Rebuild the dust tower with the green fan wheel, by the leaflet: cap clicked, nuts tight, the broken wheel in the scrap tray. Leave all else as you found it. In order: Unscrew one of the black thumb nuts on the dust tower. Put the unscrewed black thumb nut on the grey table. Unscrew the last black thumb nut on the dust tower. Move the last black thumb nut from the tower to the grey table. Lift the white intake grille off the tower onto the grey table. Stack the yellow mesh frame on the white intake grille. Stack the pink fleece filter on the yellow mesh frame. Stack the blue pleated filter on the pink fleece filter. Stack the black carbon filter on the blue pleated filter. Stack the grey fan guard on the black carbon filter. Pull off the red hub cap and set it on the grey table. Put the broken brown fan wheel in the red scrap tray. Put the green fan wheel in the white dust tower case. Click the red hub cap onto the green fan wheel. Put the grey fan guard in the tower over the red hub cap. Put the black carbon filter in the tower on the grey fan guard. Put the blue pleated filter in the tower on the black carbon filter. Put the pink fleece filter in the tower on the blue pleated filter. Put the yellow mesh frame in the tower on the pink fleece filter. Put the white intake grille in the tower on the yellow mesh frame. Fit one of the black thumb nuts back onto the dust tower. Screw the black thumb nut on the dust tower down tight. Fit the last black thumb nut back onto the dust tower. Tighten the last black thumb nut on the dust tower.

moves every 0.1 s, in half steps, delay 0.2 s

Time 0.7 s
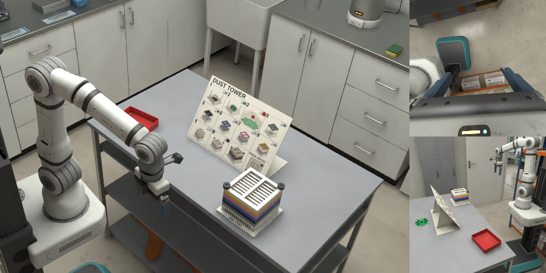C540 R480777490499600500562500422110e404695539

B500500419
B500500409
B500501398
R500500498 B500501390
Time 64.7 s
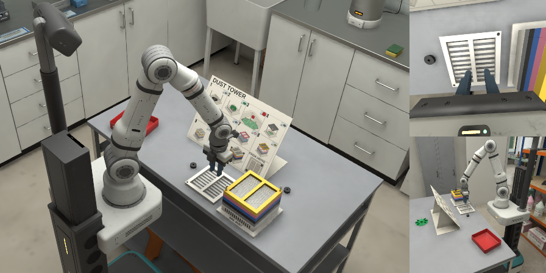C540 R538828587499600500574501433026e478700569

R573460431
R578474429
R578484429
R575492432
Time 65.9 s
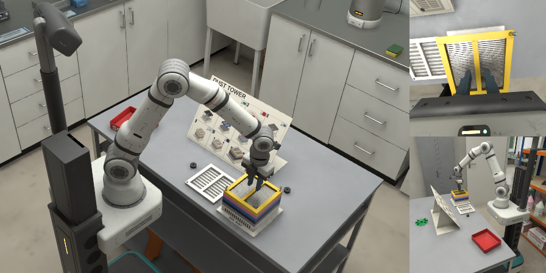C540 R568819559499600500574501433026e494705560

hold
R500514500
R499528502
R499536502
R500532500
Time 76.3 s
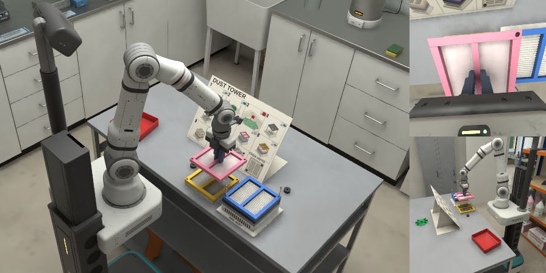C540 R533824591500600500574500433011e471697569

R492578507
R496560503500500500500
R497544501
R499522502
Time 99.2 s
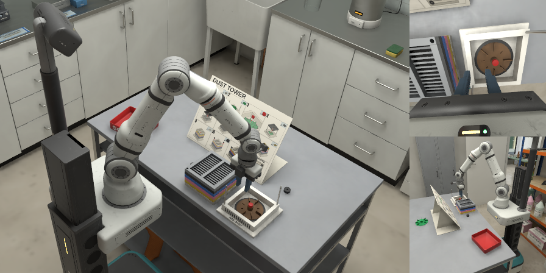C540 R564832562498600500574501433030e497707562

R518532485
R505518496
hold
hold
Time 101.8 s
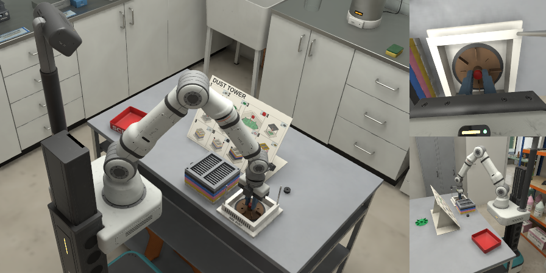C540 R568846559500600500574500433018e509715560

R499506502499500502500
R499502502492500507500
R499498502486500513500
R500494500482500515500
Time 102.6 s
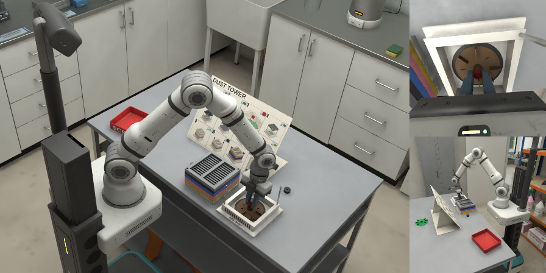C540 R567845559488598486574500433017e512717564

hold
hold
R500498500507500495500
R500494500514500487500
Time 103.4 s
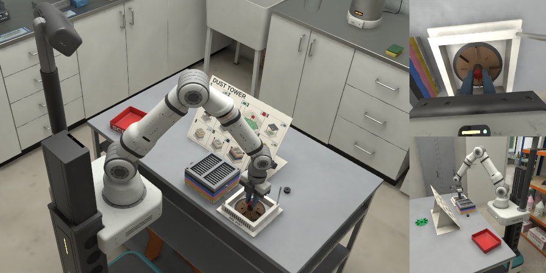C540 R567843559498600498574500433017e508714561

R507480488
R518476469
R531482444
R541492427
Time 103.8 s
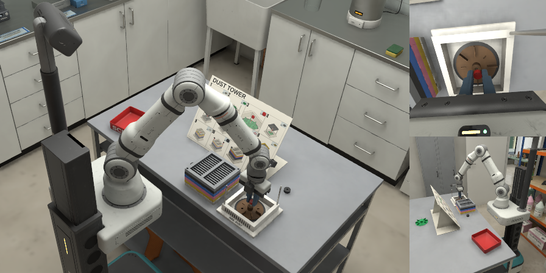C540 R569839556500600500574500433017e505712559

R548498417
R549502415
R548510414
R546522418
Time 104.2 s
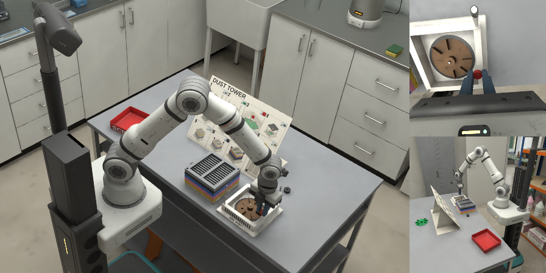C540 R579838540499600500574501433017e511717551

R537540434
R525550455
R514546476
R506532490
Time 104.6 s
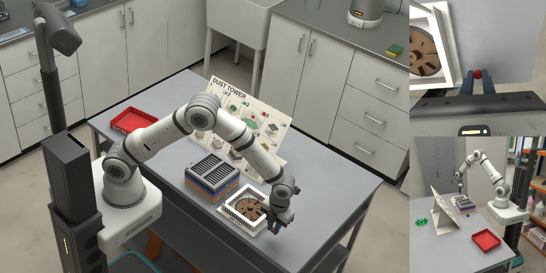C540 R587847525499600500574501433017e519725543

R501516498
hold
hold
hold
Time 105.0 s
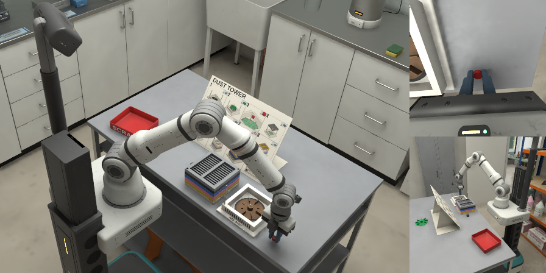C540 R587850524500600500574500433017e521728542

R500508500
R500518500
R500522500
R500520500500500500513
R498512499
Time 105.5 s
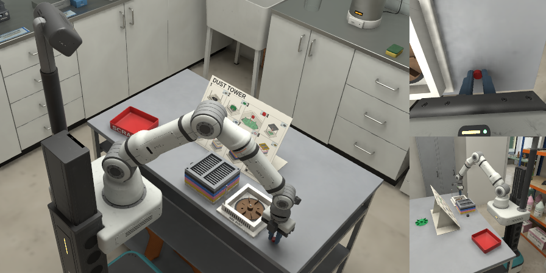C540 R587853524500600500574500433017e522729542

hold
hold
hold
hold
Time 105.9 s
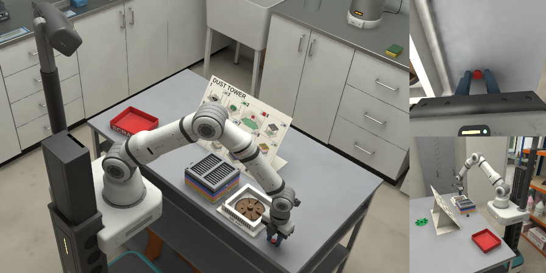C540 R587854524500600500574500433030e523730541

R499498502
R499488502
R499472502
R495446509
R487426523
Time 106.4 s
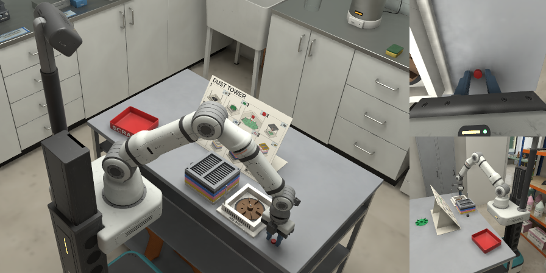C540 R587850525500600500574500433030e522729542

R472434551
R457456577
R447480594
R445492598
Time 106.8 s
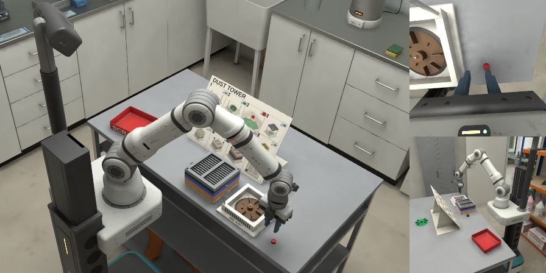C540 R580838537500600500574500433030e513719548

R446502596
R451506587
R464510565
R477512537
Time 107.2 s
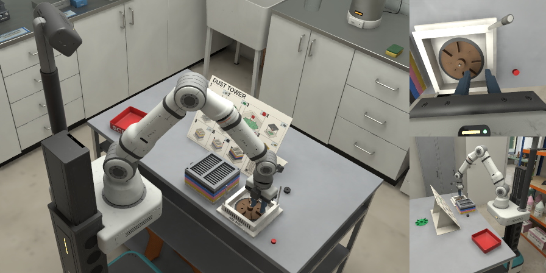C540 R569839556500600499574500433030e506713558

R489508515
R498504503
hold
hold
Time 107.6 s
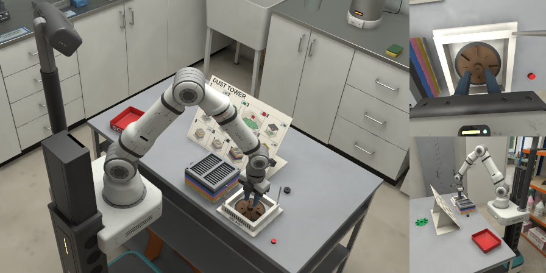C540 R567841559500600500574500433030e505712560

R500514500
R500528500
R500536500
R501532498
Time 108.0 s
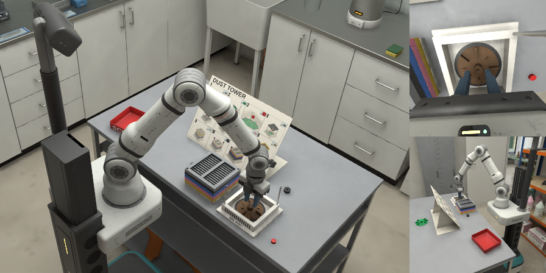C540 R567844559500600500574500433030e507714560

R500520500
R500508500
hold
R500498500500500500487
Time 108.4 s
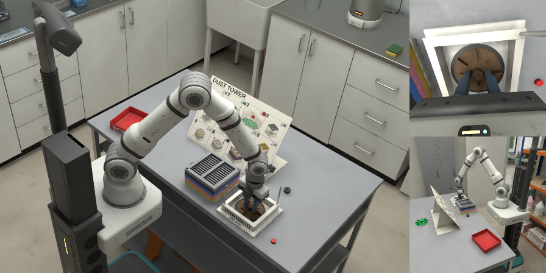C540 R568848559500600500574500433030e510716560

hold
hold
hold
hold
hold
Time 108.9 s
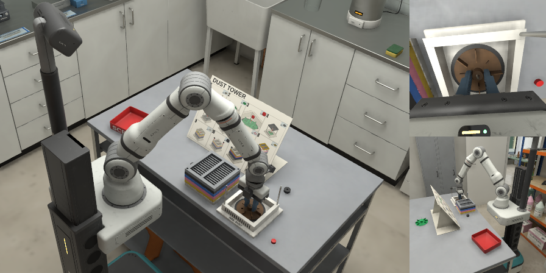C540 R568848559500600500574500433022e510716560

R500498500500500500494
R500492500
R500480500
R500460500
R497442501
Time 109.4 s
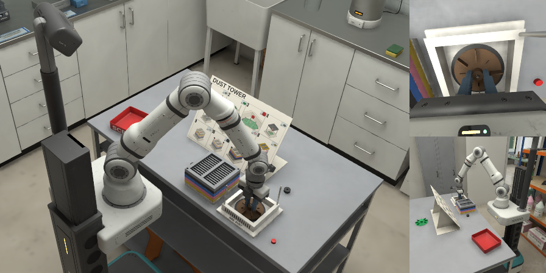C540 R568845559500600500574500433021e509715560

R487428511
R472422526
R451430546
R434446562
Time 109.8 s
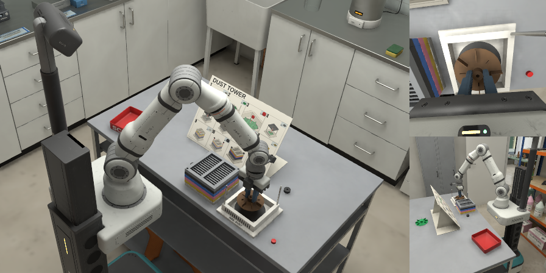C540 R565832562500600500574500433021e499708561

R425464573
R420476577
R418486578
R417492580
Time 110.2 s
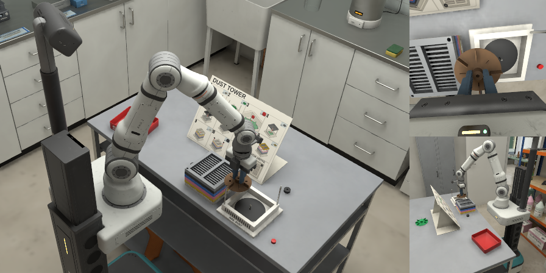C540 R550823576500600499574499433021e483701566

R419496581
R419500581
R417504580
R417506580
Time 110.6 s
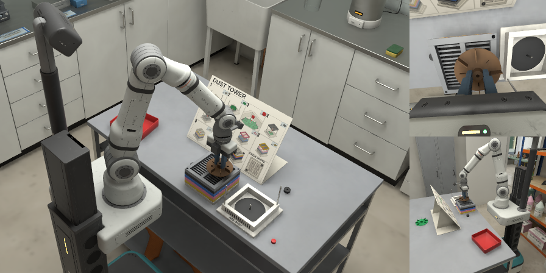C540 R533822592500600499574499433021e471698569

R417508580
R419510581
R419512581
R416512581
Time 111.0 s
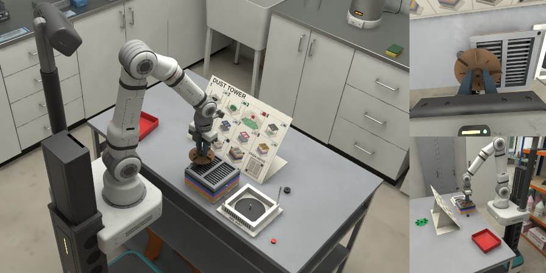C540 R516824609500600499574499433021e464697572

R416514581
R419516581
R419516581503500504500
R419516581
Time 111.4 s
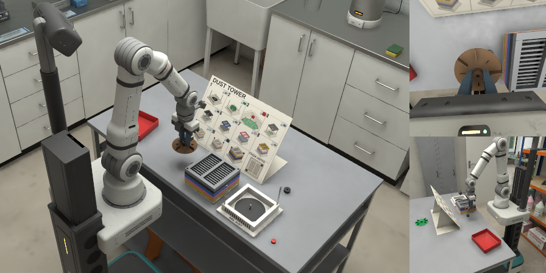C540 R498826625501600499574499433021e461697577

R417518580
R416518581
R418518582
R419520581
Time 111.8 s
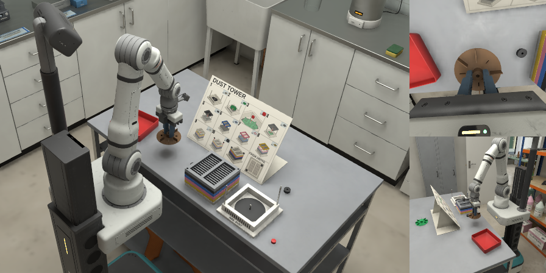C540 R479830644500600499574500433021e459699587

R417520580
R417520580
R416520581
R419520581
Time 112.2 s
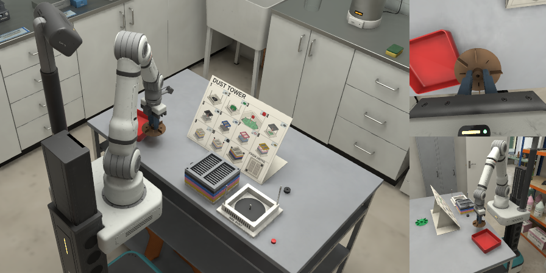C540 R464834658500600499574500433021e455703600

R423518576
R430516568
R446512552
R465508533
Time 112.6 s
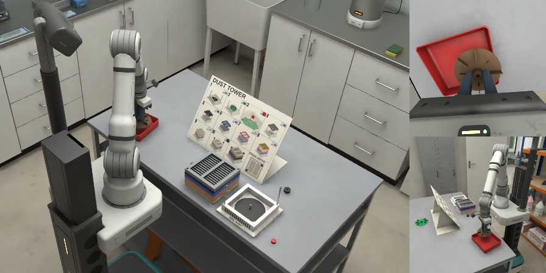C540 R448837673500600500574500433021e449709612

R484504516
hold
hold
hold
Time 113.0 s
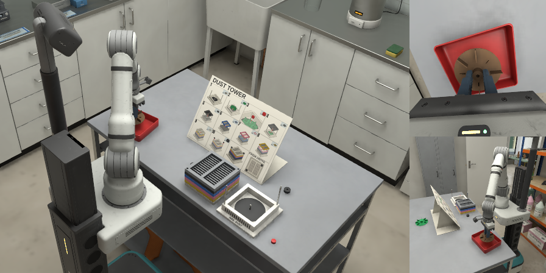C540 R443838678499600500574500433021e447711615

R505512498
R509524496
R508538498
R503546499
R500544500
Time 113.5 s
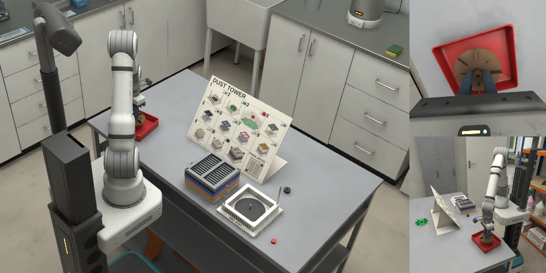C540 R445843677499600500574500433021e447713618

R500534500500500500510
R501518498500500500508
hold
hold
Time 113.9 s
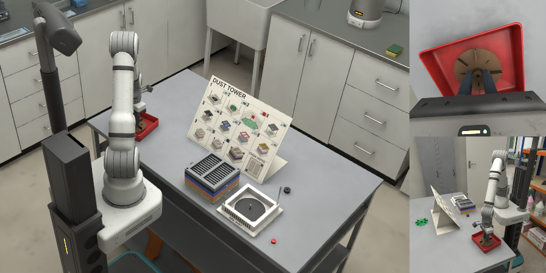C540 R445850677499600500574500433031e447716623

hold
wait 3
R500496500
R500484500e500484500
R500468500e499468502
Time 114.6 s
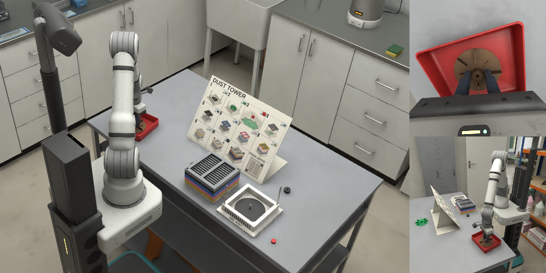C540 R445850677499600500574500433029e447716623

R500454500e500456500
R500446500e499452493
R500450500e500454496
R500456500e500458500
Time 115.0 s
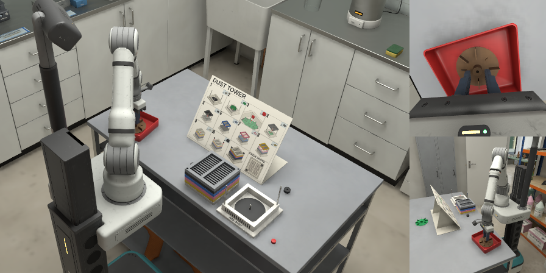C540 R445841677499600500574500433029e447707622

R500460500e499460502
R500460500e499460502
R500460500e499460502
R500468500e501464507
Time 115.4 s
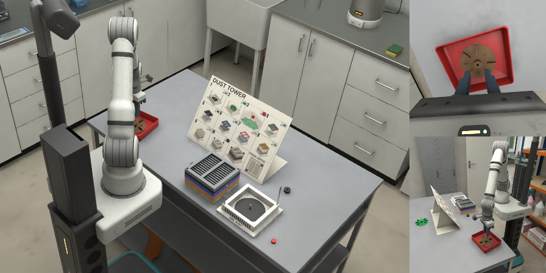C540 R445833677499600500574500433029e447698622

R500484500e500478509
hold
hold
hold
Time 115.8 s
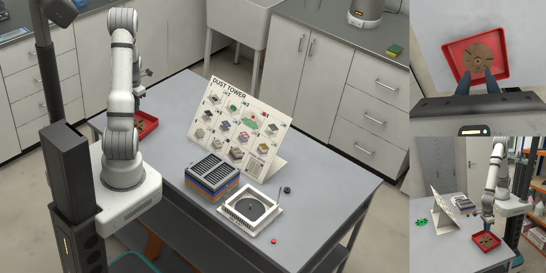C540 R445828677499600500574500433029e447694623

hold
hold
B504500503
B510500508
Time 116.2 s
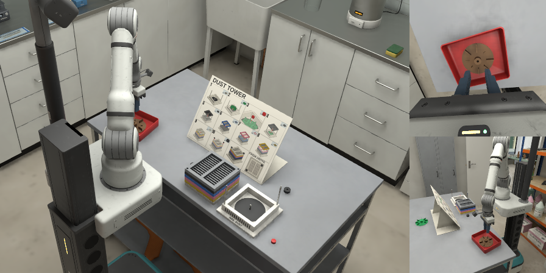C540 R445828677499600500574500433029e447694623

B513500512
hold
hold
hold
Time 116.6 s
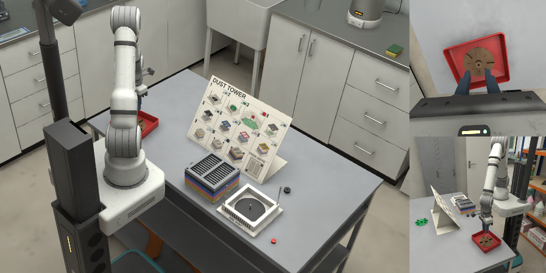C540 R446828680499600499575500434029e449694626

R498498499
hold
hold
hold
